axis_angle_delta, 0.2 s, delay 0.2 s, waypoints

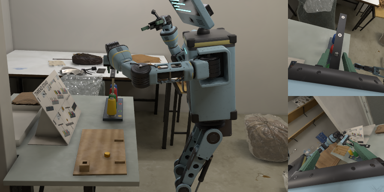R 325 -306 509, 48 87 -13, 77 -49 -41, 110. L 525 -65 258, 8 -63 -77, -99 -12 0, 41. Base. Camera 268 1682 724, 3 -94 -33, -100 -5 5

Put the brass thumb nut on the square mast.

right position: 0.0 0.0 0.0; rotation: -0.47 0.40 -0.79 0.3
left position: 0.0 0.0 0.1; rotation: -0.63 -0.67 0.38 0.2; gripper: 4.8
base: 0.0 0.0 0.0
